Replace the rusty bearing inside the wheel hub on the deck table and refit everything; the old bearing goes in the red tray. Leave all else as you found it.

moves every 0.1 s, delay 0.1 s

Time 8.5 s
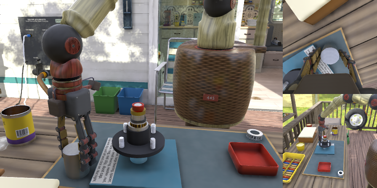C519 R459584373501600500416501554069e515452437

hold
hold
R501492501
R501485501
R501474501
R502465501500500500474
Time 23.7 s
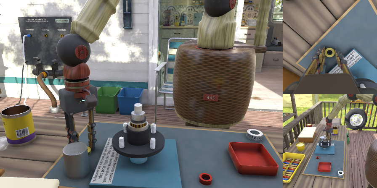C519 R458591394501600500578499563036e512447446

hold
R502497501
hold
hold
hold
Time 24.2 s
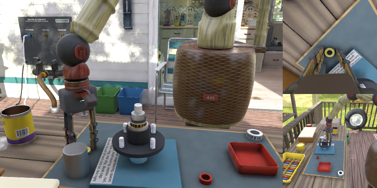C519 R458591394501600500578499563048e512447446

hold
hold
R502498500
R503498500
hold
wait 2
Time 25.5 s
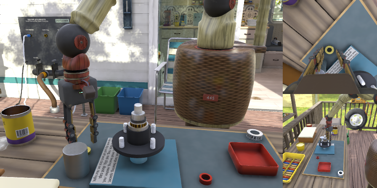C519 R458583394501600500582499557048e514441447

R511451498500518499500
R514452496501518499500
R519454495501519499500
R524455493500519500500
R529459492500518500500
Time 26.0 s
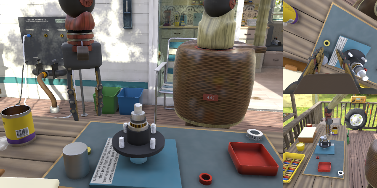C519 R464559392501600500596499528048e523425452

R534464491500518500500
R539472489500518499500
R543479488500518499500
R545488487501518499500
R544497487501519499500
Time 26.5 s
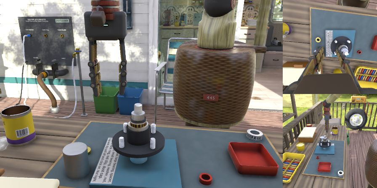C519 R482543387500600500600500495048e536412454

R536506490500519499500
R525514493499518499500
R513525497499515500500
R505533500500512500500
R500528501500507500500
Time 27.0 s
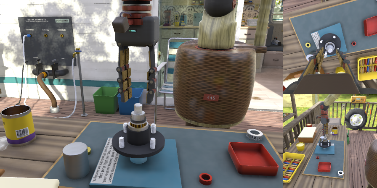C519 R498548382500600501593500463048e543412451

R500517501
R501505501499501500500
R502500502
hold
R500499501500500500474
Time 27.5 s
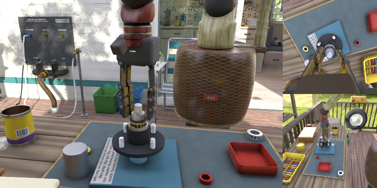C519 R498557382501600500590500457048e541417448

hold
hold
hold
hold
hold
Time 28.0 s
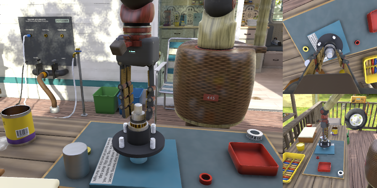C519 R498557382501600501590500457042e541417448

R501498501
hold
hold
hold
hold
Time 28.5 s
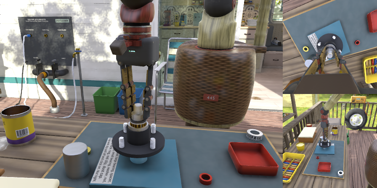C519 R498557382501600500590500457031e541417448

hold
R501495501500491500500
R501493501500481500500
R501492501500466500500
R501492501500454500500
R501492501500448500500
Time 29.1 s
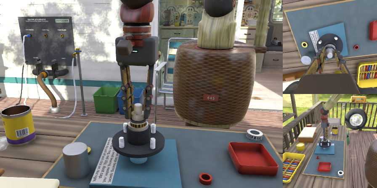C519 R498557382501600500598499482031e541416448

R501492501500446500500
R501492501500446500500
R501492501500446500500
R501492501500446500500
R502492501500446500500
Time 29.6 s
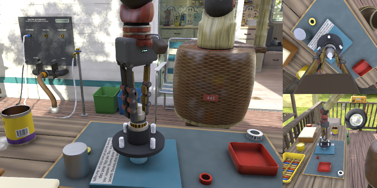C519 R498557382501600501578499563031e541416448

R502492501500446500500
R502492501500446500500
R502493501500446500500
R502493501500446500500
R502493501500447500500
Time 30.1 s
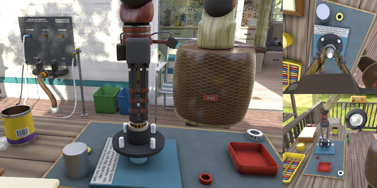C519 R498557382501600501482499598031e541416448

R501493501500447500500
R501493502500446500500
R501493502500446500500
R501493502500446500500
R501493502500446500500
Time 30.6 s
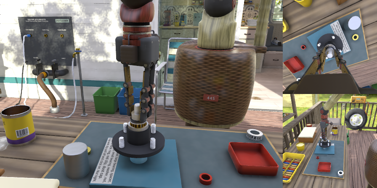C519 R498557382501600501409500540031e541416448

R501493502500446500500
R501493502500446500500
R501493502500446500500
R501493502500447500500
R501493501500447500500
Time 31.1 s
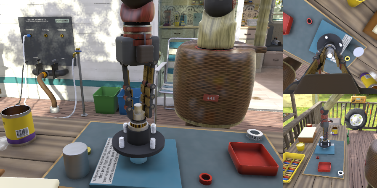C519 R498557382501600501415501447031e541416448

R501493501500446500500
R501493501500446500500
R501493501500446500500
R501493501500446500500
R501493501500446500500
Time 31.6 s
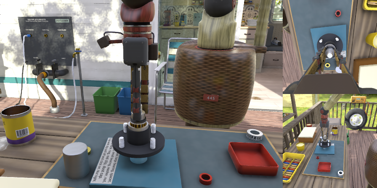C519 R498557382500600501496501400031e541416448

R501494501500447500500
R501494501500450500500
R501494501500468500500
R501494501500487500500
hold
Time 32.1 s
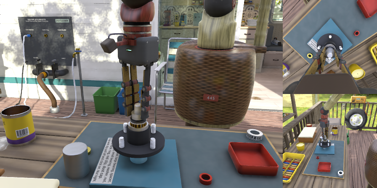C519 R498557382501600501573500431031e541416448

hold
R501496501500501500510
R501498501500501500511
hold
hold
hold
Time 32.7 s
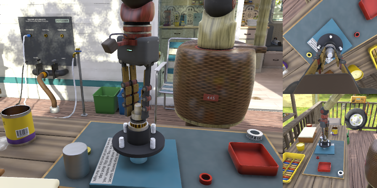C519 R498557382501600501574500433031e541417448

Re495502492
hold
R501499501500501500500
R501498501500508500500
R501498501500518500500
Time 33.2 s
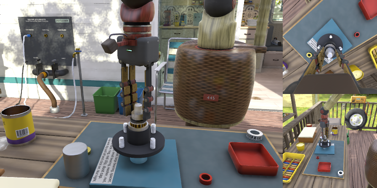C519 R498557382501600501574500432042e541416448

R501498500500535500500
R500498500500549500500
R500498501500556500500
R501498501500557500500
R501498501500557500500
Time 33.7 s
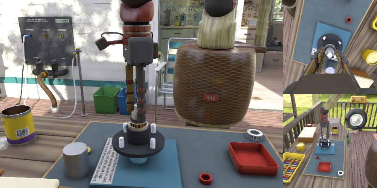C519 R498556382501600501516501401042e541416447

R501498501500557500500
R501499501500558500500
R501499501500558500500
R501498501500557500500
R501498501500557500500
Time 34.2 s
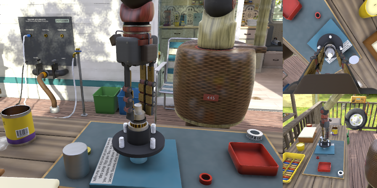C519 R498557382501600500430501429042e541416448

R501498501500558500500
R501498501500558500500
R500498501500557500500
R501499501500557500500
R501499501500558500500
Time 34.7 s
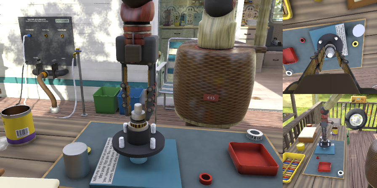C519 R498556382501600500406500535042e541416448

R501498501500558500500
R501498501500557499500
R501498501500557499500
R500498501500558500500
R500498501500558500500
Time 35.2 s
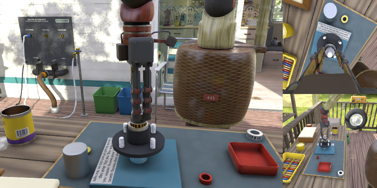C519 R498557382501600500482500598042e541417448

R501498501500557500500
R501498501500557500500
R501498501500557500500
R501499501500558500500
R501499501500558500500
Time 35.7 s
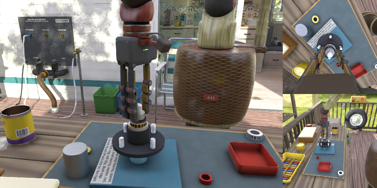C519 R498556382501600500576499565042e541416448

R501498501500557500500
R501498501500557500500
R501498501500554500500
R501499501500535500500
hold
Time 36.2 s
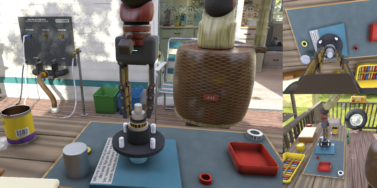C519 R498556382501600500595499468042e541417448

hold
R501498500500500500480
hold
R501498501
hold
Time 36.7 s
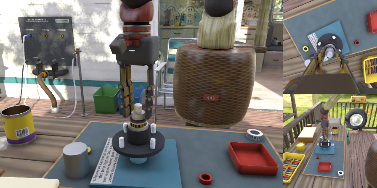C519 R498557382501600501590499457042e541417448

hold
hold
hold
hold
R500497501500498501500
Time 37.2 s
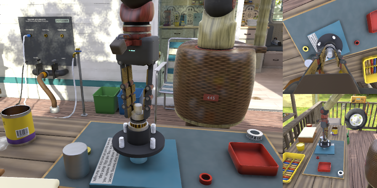C519 R498557382501600500590499457032e541417448

R500495501500491501500
R500493501500482501500
R500492501500466501500
R500492501500451501500
R501492501500444501500
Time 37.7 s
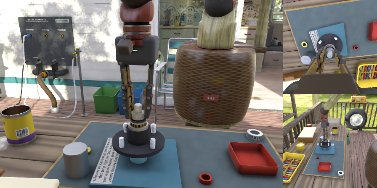C519 R498557382501600501599499483032e541416448

R501492501500443500500
R501492501500442500500
R501492501499442500500
R501492500499443500500
R501493500499443500500
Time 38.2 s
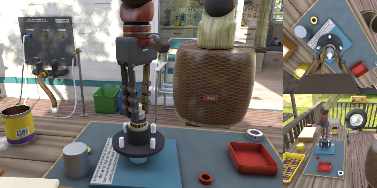C519 R498556382501600501565499576032e541416448

R501493500499442500500
R501493500499442500500
R501493501499442500500
R502493501499442500500
R502493501499443500500
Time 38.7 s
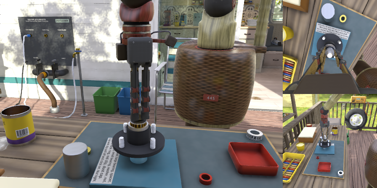C519 R498556382501600501467499594032e541416448

R502493501500443500500
R502493501500442500500
R502493501500442500500
R502493501500443500500
R502493501500443500500
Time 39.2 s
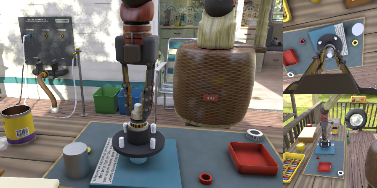C519 R498556382500600500404500529032e541416448

R502493501500442500500
R502493502500442500500
R501493502500442500500
R501493502500443500500
R501493502500443501500
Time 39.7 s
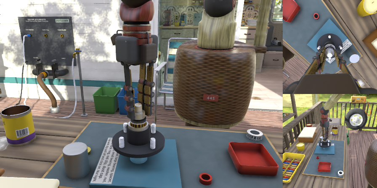C519 R498556382501600500434501425032e541416449

R501494502500442501500
R501494502500442500500
R501494502500442500500
R501494502500442501500
R501494502500446501500
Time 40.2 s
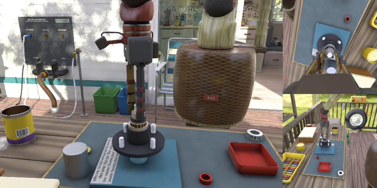C519 R498556382501600501531500405032e541416448

R501494501500466500500
R500494501500487500500
hold
hold
R500496501500500500510
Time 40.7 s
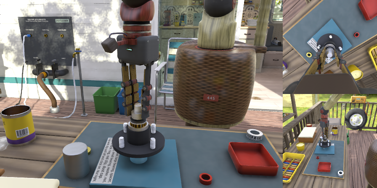C519 R498556382501600501574500433032e541416448

R500498501
Re497500493
R500498501500501500500
hold
hold
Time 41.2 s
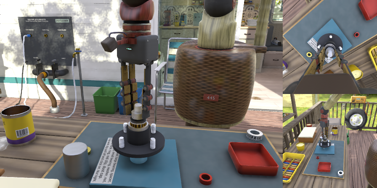C519 R498556382501600501574500433041e541416448

hold
R502498501500502500500
R502498501500508500500
R501498501500518500500
R501499501500534500500
R501499501500549500500
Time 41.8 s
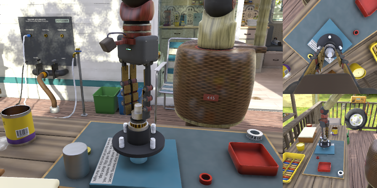C519 R498556382501600501565500424042e541416448

R501498501500556500500
R500497501500558501500
R500498501500558501500
R501499501500557500500
R501499500500557500500
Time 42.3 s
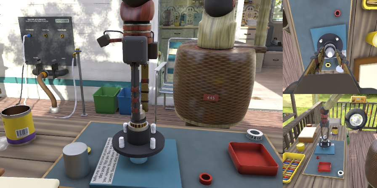C519 R498556382501600501485501401042e541416448

R501498501500558500500
R501498501500558500500
R501498501500557500500
R501498501500557500500
R501498501500557500500
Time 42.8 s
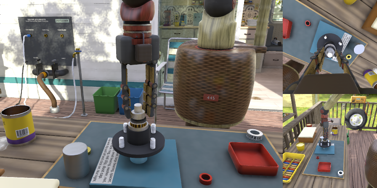C519 R498556382501600501407501464042e541416448

R501498501500558500500
R501498501500558500500
R501499501500557500500
R501499501500557500500
R501498501500558500500
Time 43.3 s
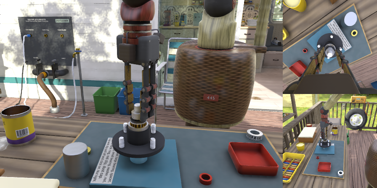C519 R498556382500600501428500570042e541416448

R501498501500558500500
R501498501500557500500
R501499501500557500500
R500498501499558500500
R501498501500558500500
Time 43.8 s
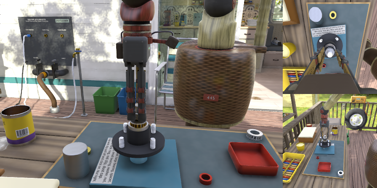C519 R498556382501600501524499597042e541416448

R501498501500557500500
R501499501500557500500
R501498501500558500500
R501498501500558500500
R501498501500557500500
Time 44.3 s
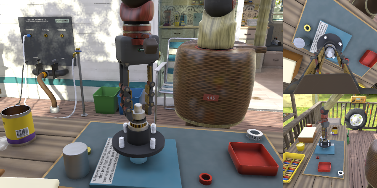C519 R498556382501600501596499528042e541416448

R501499501500553500500
R501498501500534500500
R501498501500513501500
R500498501500502501500
R501499501500500500480
